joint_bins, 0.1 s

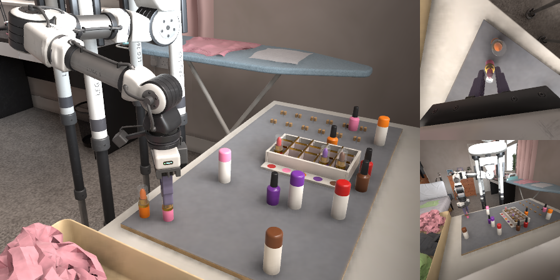R joints 87 96 -102 112 92 -76 -40, 626 -247 75, 0 1 -100, -89 45 0, 23. Torso joints 629. Base. Camera 1224 -638 540, -69 59 -43, 65 76 0

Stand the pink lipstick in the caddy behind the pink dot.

128 131 134 130 133 123 130 41 128 128 128 128
